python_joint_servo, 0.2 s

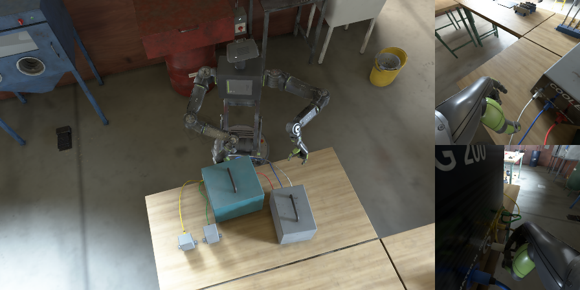R joints 74 16 -99 93 34 -98 165, 548 -68 48, 48 20 -86, 30 -95 -6, 0, tips 16 36 106, 19 53 108, 7 45 63, -10 43 56, -22 42 51. L joints 97 65 -92 104 62 -87 137, 542 373 214, 44 -30 -84, -8 -95 29, 49, tips 15 -3 125, 15 -91 126, 7 -44 74, -10 -40 66, -22 -39 59. Torso joints 472. Base. Camera 1519 111 2040, -50 -10 -86, -10 99 -6
right.servo_j([1.290, 0.286, -1.722, 1.618, 0.598, -1.714, 2.879])
right.gripper.move(0.000)
right.move_thumb(0.016, 0.036, 0.106)
right.move_index(0.019, 0.053, 0.108)
right.move_middle(0.007, 0.045, 0.063)
right.move_ring(-0.010, 0.043, 0.056)
right.move_little(-0.022, 0.042, 0.051)
left.servo_j([1.687, 1.134, -1.607, 1.818, 1.091, -1.516, 2.399])
left.gripper.move(0.049)
left.move_thumb(0.015, -0.003, 0.125)
left.move_index(0.015, -0.091, 0.126)
left.move_middle(0.007, -0.044, 0.074)
left.move_ring(-0.010, -0.040, 0.066)
left.move_little(-0.022, -0.039, 0.059)
torso.move(0.472)
base.move(0.000, 0.000, 0.000)

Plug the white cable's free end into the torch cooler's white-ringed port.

right.servo_j([1.292, 0.271, -1.717, 1.587, 0.598, -1.701, 2.866])
right.move_thumb(0.020, 0.055, 0.095)
right.move_index(0.023, 0.035, 0.095)
left.servo_j([1.686, 1.132, -1.607, 1.813, 1.091, -1.514, 2.397])
left.gripper.move(0.050)
left.move_little(-0.021, -0.039, 0.059)
